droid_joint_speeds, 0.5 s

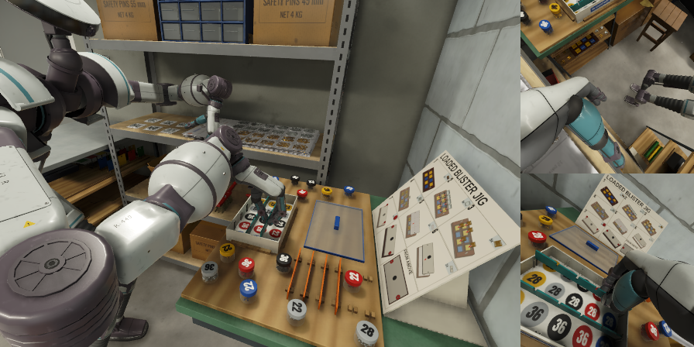R joints 98 45 -77 123 34 -98 89, 696 -129 912, 8 -3 -100, 94 -32 9, 0, tips 22 48 152, 34 66 154, 10 66 154. L joints 57 77 -22 130 105 -104 20, 383 348 984, -73 14 -67, -51 53 67, 119, tips 21 14 152, 30 -130 154, 6 -130 154. Torso joints 409. Base. Camera 645 -735 1352, 3 90 -44, 100 -2 4

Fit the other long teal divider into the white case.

[-0.01, 0.00, -0.01, 0.00, -0.01, 0.01, 0.00, 1.00, 0.000, 0.000, 0.000, 0.000, 0.000, 0.000, 0.000, 0.000, 0.000, 0.00, 0.00, 0.00, 0.00, 0.00, 0.00, 0.00, 0.00, 0.000, 0.000, 0.000, 0.000, 0.000, 0.000, 0.000, 0.000, 0.000, 0.000, 0.000, 0.000, 0.000]
